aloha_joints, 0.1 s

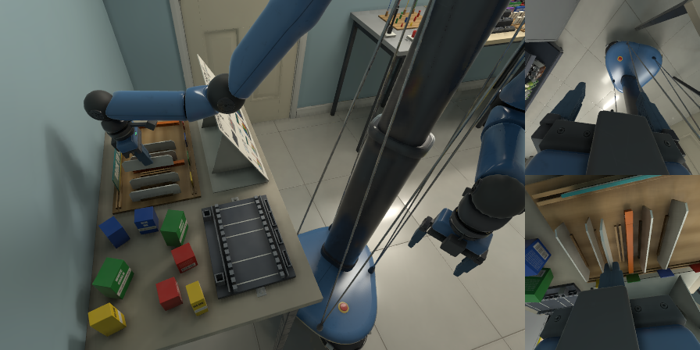R joints 47 29 62 -4 -105 -14, 390 -571 99, -21 13 -97, -55 -83 1, 2. L joints 6 -49 144 0 -96 -6, 150 223 153, 0 0 -100, 0 -100 0, 94. Torso joints 845. Base. Camera 645 98 762, -51 -41 -76, -65 76 3
[0.102, -0.854, 2.521, -0.001, -1.668, -0.105, 1.00, 0.819, 0.499, 1.086, -0.072, -1.826, -0.240, 0.02, 0.845, 0.000, 0.000, 0.000]

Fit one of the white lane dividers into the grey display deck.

[0.109, -0.853, 2.521, 0.000, -1.668, -0.111, 1.00, 0.731, 0.463, 1.239, -0.057, -1.904, -0.163, 0.00, 0.845, 0.000, 0.000, 0.000]
